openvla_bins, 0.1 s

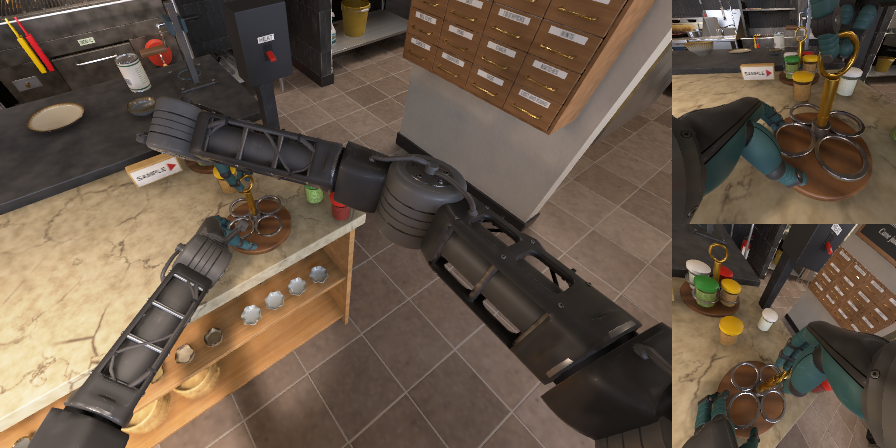R -205 -95 668, -1 62 78, 35 -73 58, 16, tips 6 31 124, 24 61 125, 8 62 126, -10 41 63. L -233 30 742, 31 19 93, 76 54 -36, 79, tips 21 -1 125, 23 -96 125, 9 -95 124, -10 -40 65. Head -41 52. Camera 627, 0 -62 -78

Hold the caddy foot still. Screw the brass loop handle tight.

127 127 128 127 131 132 36 128 128 128 128 129 128 128 128 128 128 128 128 128 128 128 128 128 128 218 128 128 128 128 128 128 128 128 128 128 128 128 128 128
